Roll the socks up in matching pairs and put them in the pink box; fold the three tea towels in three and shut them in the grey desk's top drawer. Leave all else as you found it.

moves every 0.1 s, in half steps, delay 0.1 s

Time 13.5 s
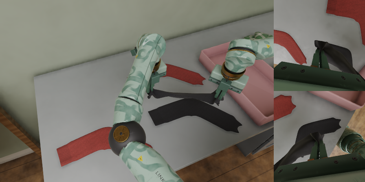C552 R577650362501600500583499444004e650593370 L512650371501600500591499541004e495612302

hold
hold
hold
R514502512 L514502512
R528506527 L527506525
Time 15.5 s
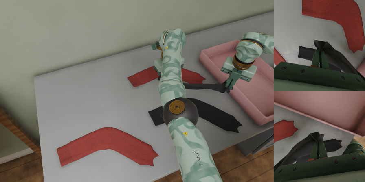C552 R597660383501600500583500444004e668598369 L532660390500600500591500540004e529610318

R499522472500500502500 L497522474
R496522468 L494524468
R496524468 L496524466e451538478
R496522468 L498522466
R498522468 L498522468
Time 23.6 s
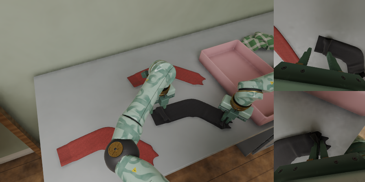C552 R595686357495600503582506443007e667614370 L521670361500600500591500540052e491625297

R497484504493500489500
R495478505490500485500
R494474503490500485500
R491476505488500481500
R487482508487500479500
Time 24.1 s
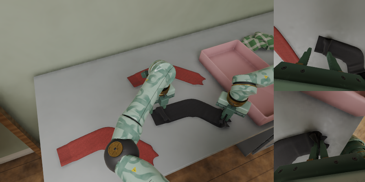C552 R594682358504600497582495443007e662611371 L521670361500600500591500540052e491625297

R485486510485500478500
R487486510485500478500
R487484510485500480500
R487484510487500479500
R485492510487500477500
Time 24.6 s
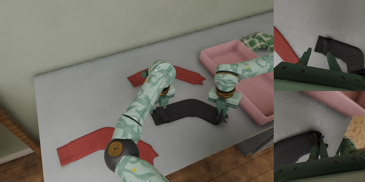C552 R590678360524596483579470446007e646606371 L521670361500600500591500540052e491625297

R483500510485500478500
R483504510485500478500
R485504512485500480500
R483502512487500479500
R483504510487500479500
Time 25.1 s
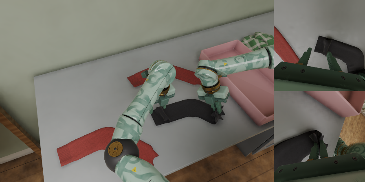C552 R586678363542586471571449451007e629607368 L521670361500600500591500540052e491625297

R485510510487498479500
R487516510487500479500
R487518510488500481500
R489516507490500483500
R492510503
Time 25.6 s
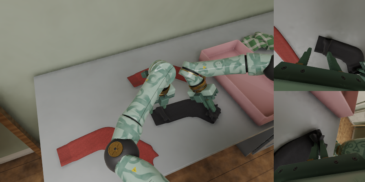C552 R582681366556573461560432458007e610613359 L521670362500600500591500540052e491625297

R498504500498498496500
R502500500
R502498500500500500500
hold
hold
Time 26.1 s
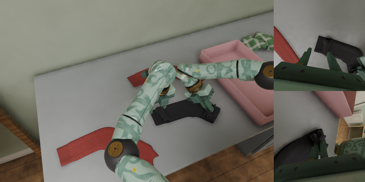C552 R581682366558571460558430460007e608615357 L521670361500600500591500540052e491625297

R503496496500500500510 L496492497
R505492495500500500523 L489486493
R507490495 L485480492
R505490495 L485482490
R496484500 L483480490
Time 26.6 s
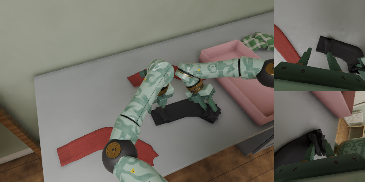C552 R582681366558571460559430460030e610613359 L519667361500600500591500540052e489623296

R485476510 L480476488
R479470513 L478474489
R481472512500500500503 L478476489
R493482507507500509500 L483480490
R502490500515500520503 L487484492
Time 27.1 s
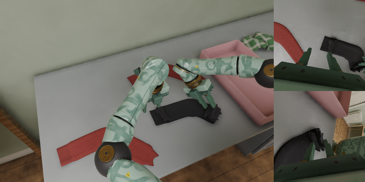C552 R578675368558571460559430459033e607610357 L514661358500600500591500540052e485619292

R507492495518500528500 L489486493
R505490493518500528503 L489486493
R505490493518500528500 L487488492
R505490493520500528503 L487488492
R507492493517502526500 L487486494
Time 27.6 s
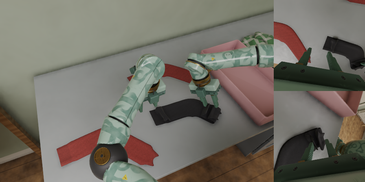C552 R579673367541587472572450451039e624603366 L510658356500600500591500540052e483617291

R505492493517502526500 L487486494
R507498493517500526500 L489490493
R509504493517500524500 L491492493
R511506493515500524500 L491492495
R509506493515500524500 L491492495
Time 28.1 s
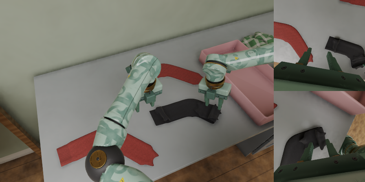C552 R581673366518598489580479444042e644602371 L507656355500600500591500540052e481615288

R509506493515500524500 L493494495
R509506491515500524500 L493494495
R509506493515500522500 L491492495
R509506493515500522500 L492492497
R505502495510500515500 L496496497
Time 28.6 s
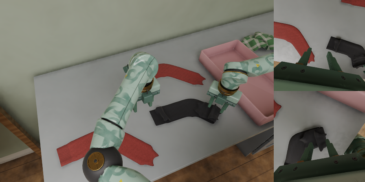C552 R584674364496600503582505443042e658605371 L505654354500600500592500540052e480614287

hold
hold
R500500498
R502502498500500500504
R502516498505500507500
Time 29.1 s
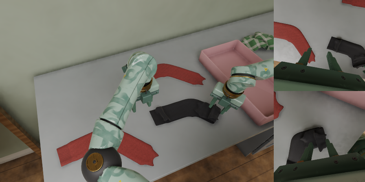C552 R584675364492599506582510443042e660606371 L505654353500600500591500540052e480614287

R504532498510500513504
R506540497512500517500
R506536497512500517500
R504522498507500511500
hold
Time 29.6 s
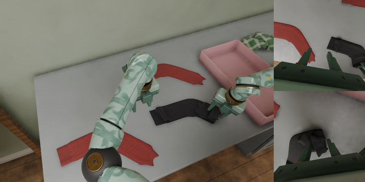C552 R585682364481597513580523445050e665612370 L505654353500600500591500540052e480614287

hold
hold
R500500500
R500502500
R500504498
R500504498
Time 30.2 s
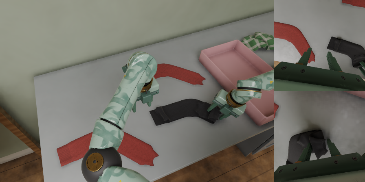C552 R585684364479597514580525445050e665613370 L505654353500600500591500540052e480614287

R500504498502498502500
R500504500
hold
R500502500
R500504498
R500498500
hold
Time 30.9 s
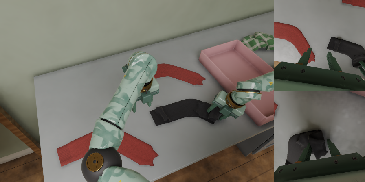C552 R585685364479597515580526446049e665613370 L505654353500600500591500540052e480614287

hold
R502500498
hold
hold
R494498503
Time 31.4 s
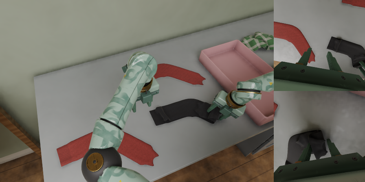C552 R585685364478596515580526446050e666613370 L505654353500600500591500540052e480614287

R491498505
R487498508500502500500
R489496507
R491492505503500506500
R494488503507500511500
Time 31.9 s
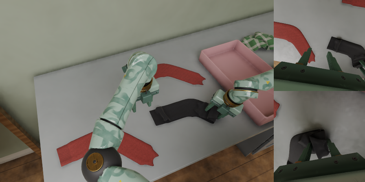C552 R583684365479597515579526445050e664613371 L505654353500600500591500540052e480614287

R496488502510500515500
R496488502510500515500
R494488503510500517500
R494488503513500521500
R494488503515500522500
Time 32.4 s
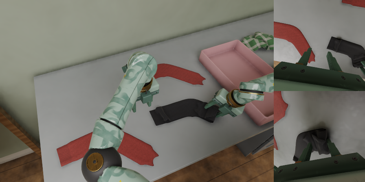C552 R581682366467592522575539448050e668615370 L505654353500600500591500540052e480614287

R496490500515500520500
R498492500510500513500
hold
hold
R500500500
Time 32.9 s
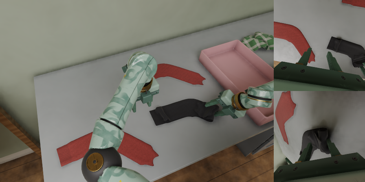C552 R580680367455584531569554452050e673617368 L505654353500600500591500540052e480614287

hold
hold
R500500500
hold
hold
R500500498
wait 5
R498506502495500493500
R497512504490500483497
R495514505485500478500
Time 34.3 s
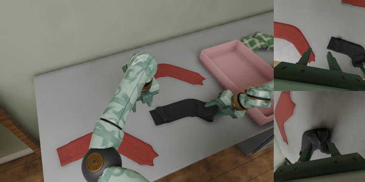C552 R580681367458586529571551451050e670617369 L505654353500600500591500540052e480614287

R496512502485500478497
R496512502485500478500
R498512502483500474496
R498510500483500474500
R498510500483500476500
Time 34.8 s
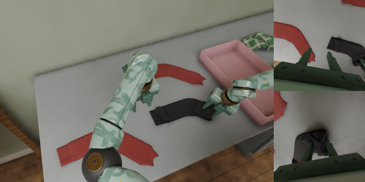C552 R579684368478596515579527445040e659613371 L505654353500600500591500540052e480614287

R498506500490500485500
hold
hold
R500502500500500500500
hold
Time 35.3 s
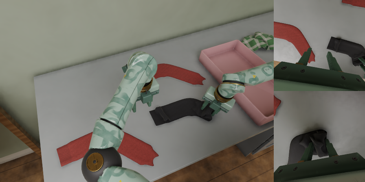C552 R578685368487599509581516444040e656612371 L505654353500600500591500540052e480614287

hold
hold
R500500500502500502494
hold
R500502500500500500497
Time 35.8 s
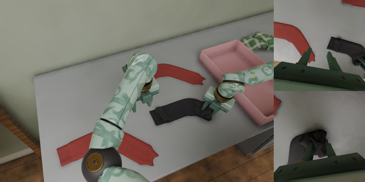C552 R578685368487599509581516444034e655612371 L505654353500600500591500540052e480614287

R500502500500500500500
hold
hold
R500500500500500500496
hold
R500500500500500502497
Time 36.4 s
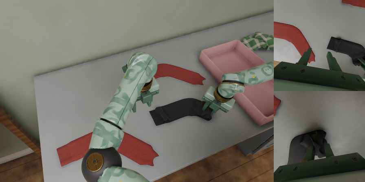C552 R578685368487599509581515444027e655613371 L505654353500600500591500540052e480614287

hold
hold
R500500500502500500496
hold
R500502500500500500497
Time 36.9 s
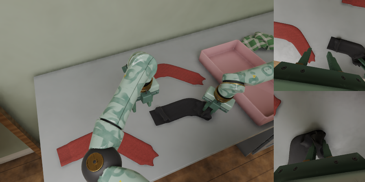C552 R578685368487599509581516444020e655613371 L505654353500600500591500540052e480614287

hold
hold
R500500498500500500496
hold
R500500500500500500497
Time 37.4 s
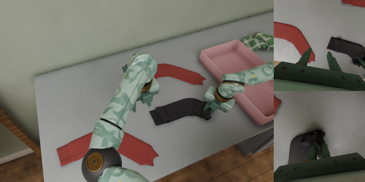C552 R578686368487599509581516444014e655613371 L505654353500600500591500540052e480614287

hold
hold
R500502500500500500496
R500502500500500500496
hold
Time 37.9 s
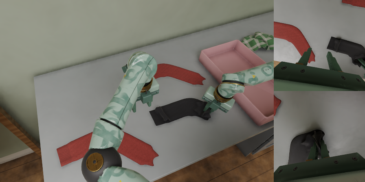C552 R578686369487599509581516444010e655613371 L505654353500600500591500540052e480614287

R500500500500500500495
R500502500500500500495
R500502500500500500495
R500502500502500500495
hold
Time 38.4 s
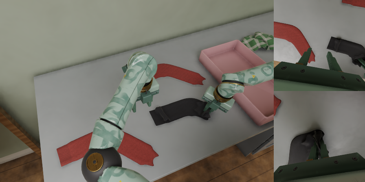C552 R578686369487599509581516444009e655613371 L505654353500600500591500540052e480614287

hold
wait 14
R500500500498498498500
R498492500493498491500
R496482500488496483500
R494476503485496478500
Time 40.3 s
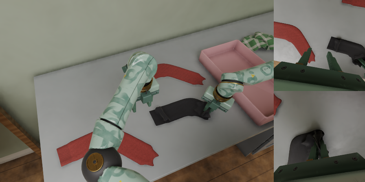C552 R578685369491599506582511444009e652611371 L505654353500600500591500540052e480614287

R492474501485494478500
R490478501487492479500
R486482504490490483500
R485484506492488483500
R485484506492486483500
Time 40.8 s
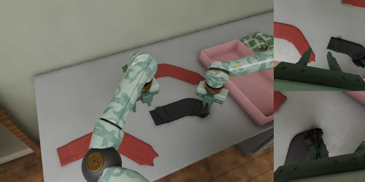C552 R575679370509599495586490450008e639606370 L505654353500600500591500540052e480614287

R485484506492486483500
R485486506492486483500
R485492506492486483500
R483498506494486483500
R481502506494484483500
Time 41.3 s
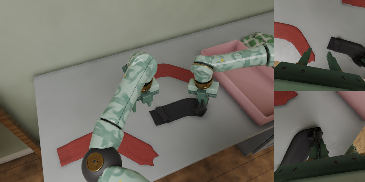C552 R571677371523597490589475461008e628603367 L505654353500600500591500540052e480614287

R481502508494482481500
R483502508496484480500
R483502506496484482500
R483508506496484484500
R483514506496484486500
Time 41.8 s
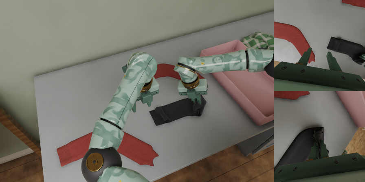C552 R566677373541590489587457477008e607606357 L505654353500600500591500540052e480614287

R483518508499484488500
R483516506499486490500
R490510501499490494500
hold
hold
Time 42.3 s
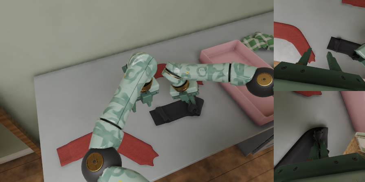C552 R562681375550586492586450487008e597613348 L504654353500600500591500540052e480614287

hold
hold
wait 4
R496498499500500502510
R492498501500500504520
R490500501502500504500
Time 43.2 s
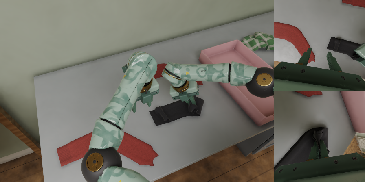C552 R561681375549587492586451487025e597613348 L505654353500600500591500540052e480614287

R490500501503500506500
R486500502501498510500
R484498502502500514500e516496516
R482496500502500516500
R480496500502500516503
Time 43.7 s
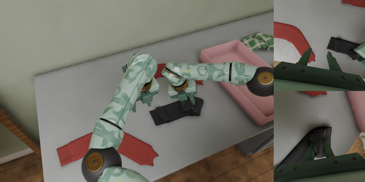C552 R558681375541591494590458487028e600612351 L505654353500600500591500540052e480614287

R480496502504500516500
R480496502502500518506
R484486502503500524500
R488476501503500528507
R490470501504500532500
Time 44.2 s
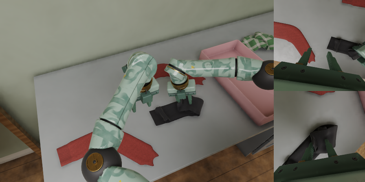C552 R553679376525597496596474486044e608608357 L504654353500600500591500540052e480614287

R490470499504500530500
R494480499502500520500
hold
hold
hold
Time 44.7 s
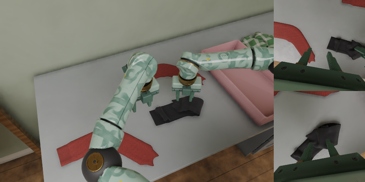C552 R551674376508600499599492485044e617605362 L505654353500600500591500540052e480614287

hold
R504498500 B500501500
R508498499 B501503500
R510498499 B502504500
R512500499 B503506500
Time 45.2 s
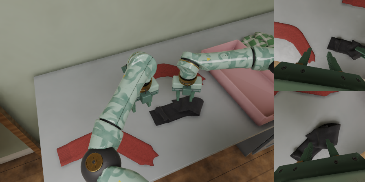C552 R551674376509600499599491486044e617605363 L504654353500600500591500540052e479614287

R518500500 B503508500
R522498501 B504509500
R524498499 B504510500
R526500501 B505512500
R528500501 B506513500
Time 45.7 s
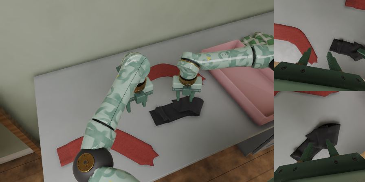C552 R552674376508600499599491485044e617604365 L499654353500600500591500540052e475614287

R528498501 B506514500
R532500500 B506514500
R534498500 B506515500
R534498502 B506516500
R534498500 B507516500
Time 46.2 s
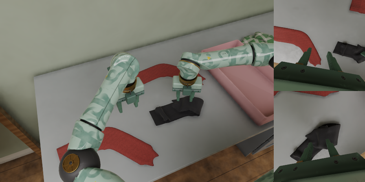C552 R552674376508600499599492485044e617603367 L491654353500600500591500540052e468614286

R534498500 B507516500
R536498502 B507516500
R534500500 B506515499
R532498500 B506514500
R532500500 B506514500
